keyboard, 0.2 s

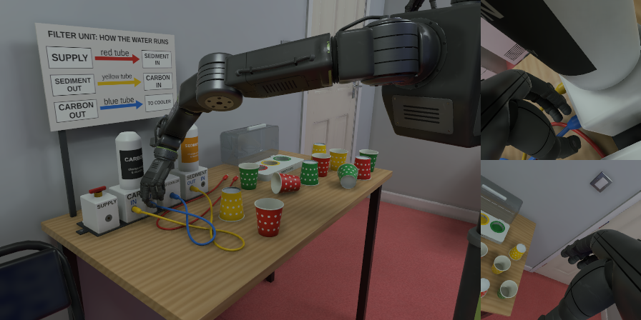R 578 -155 1181, 0 100 0, -54 0 84, 81, tips 13 -10 103, 18 89 104, 3 90 105, -11 90 102, -24 88 86. L -230 362 872, 8 99 15, 52 -17 84, 24, tips 13 -21 104, 20 -58 105, 6 -58 105, -8 -34 56, -18 -33 50. Base. Camera 418, 0 27 96, 100 -1 0

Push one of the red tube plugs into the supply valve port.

R> s1 L> d28 r20 s1 e7 j2
